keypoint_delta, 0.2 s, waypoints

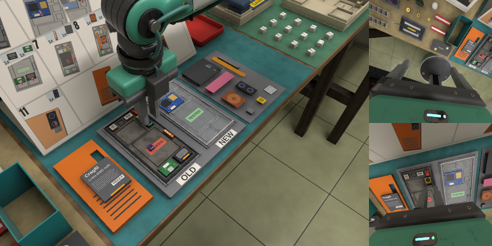R -64 422 376, 1 100 0, 71 0 71, 16. L -195 233 47, 0 100 0, 49 0 87, 110. Camera 467, 1 77 64, 100 -1 0

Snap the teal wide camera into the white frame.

R499503499501500498499500500 L500500500
